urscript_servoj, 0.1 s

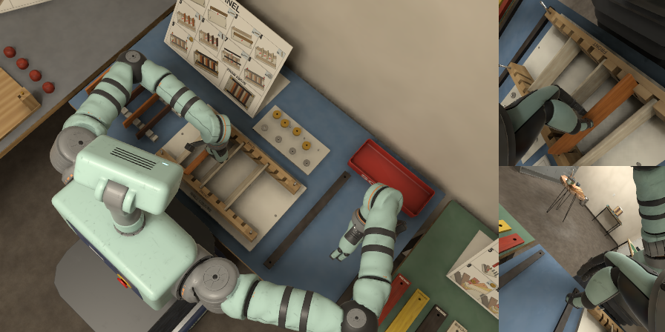R joints 91 89 -86 100 -120 149 -31, 362 -402 1047, 0 1 -100, -100 0 0, 35, tips 13 15 104, 18 63 105, 3 63 106. L joints 74 40 -73 116 105 -104 35, 357 78 896, 0 57 -82, -4 82 57, 0, tips 13 -31 105, 13 -47 106, 6 -38 55. Torso joints 259. Base. Camera 6 -306 2305, 27 18 -95, 67 -74 5
servoj([1.5915, 1.5571, -1.5089, 1.7435, -2.0879, 2.6047, -0.5359]) # right
rq_move(144) # right
set_thumb([0.013, 0.015, 0.104]) # right
set_index([0.018, 0.063, 0.105]) # right
set_middle([0.003, 0.063, 0.106]) # right
servoj([1.2882, 0.6979, -1.2809, 2.0305, 1.8397, -1.8138, 0.6078]) # left
rq_move(255) # left
set_thumb([0.013, -0.031, 0.105]) # left
set_index([0.013, -0.047, 0.106]) # left
set_middle([0.006, -0.038, 0.055]) # left
set_torso([0.259])
set_base([0.000, 0.000, 0.0000])

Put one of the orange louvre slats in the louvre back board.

servoj([1.5879, 1.5552, -1.5082, 1.7422, -2.0867, 2.6013, -0.5339]) # right
rq_move(143) # right
set_thumb([0.012, 0.015, 0.104]) # right
set_middle([0.003, 0.064, 0.106]) # right
servoj([1.2307, 0.7101, -1.2566, 2.0344, 1.8032, -1.8141, 0.5784]) # left
set_thumb([0.013, -0.038, 0.102]) # left
set_index([0.014, -0.041, 0.103]) # left
set_torso([0.260])
set_base([0.000, 0.000, -0.0001])
